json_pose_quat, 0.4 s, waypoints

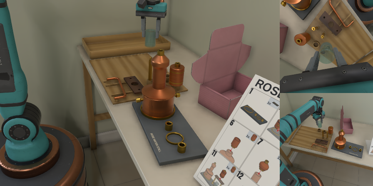R 606 -12 215, 0 0 -100, -89 45 0, 43. Camera 324 -1004 531, 21 84 -49, 97 -23 2
{"arm": {"position": [0.606, -0.012, 0.215], "rotation": [0.001, -0.525, 0.851, 0.000], "gripper": 0.043}}

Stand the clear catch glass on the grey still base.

{"arm": {"position": [0.634, -0.100, 0.289], "rotation": [-0.002, -0.425, 0.905, 0.000], "gripper": 0.039}}
